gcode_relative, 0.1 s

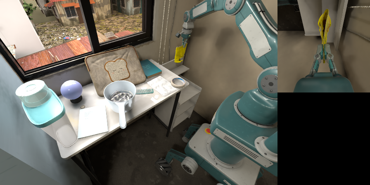R 585 -314 861, 0 0 -100, 100 -10 0, 2. Base. Camera 114 618 1311, 53 -50 -69, -70 -72 -2

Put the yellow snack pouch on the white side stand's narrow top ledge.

G91 G1 X5.9 Y-6.1 Z-21.1 A0.3 B0.1 C-0.9 S0.2
